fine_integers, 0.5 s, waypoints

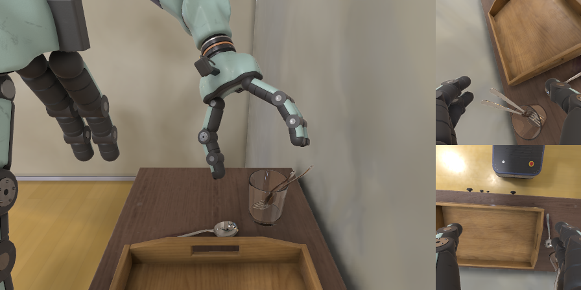R 528 -65 266, 0 0 -100, 0 100 0, 152, tips 0 -92 177, 15 90 178, -15 90 178. L 734 142 193, 31 -63 -71, -81 22 -55, 128, tips 0 76 177, 15 -75 178, -15 -75 178. Camera 664 -271 423, 2 88 -47, 100 -1 1
52811,-6509,26600,-9,-31413,7,15230,0,-9175,17672,1517,9012,17823,-1517,9012,17823,73358,14202,19285,15277,-23900,11510,12837,0,7609,17706,1517,-7470,17830,-1517,-7486,17844

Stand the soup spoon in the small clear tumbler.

52792,-6519,26618,-8,-31416,-1,15230,0,-9174,17672,1517,9012,17824,-1517,9012,17824,71581,10694,16265,11228,-27740,10152,13971,0,8146,17694,1517,-8092,17807,-1517,-8072,17818
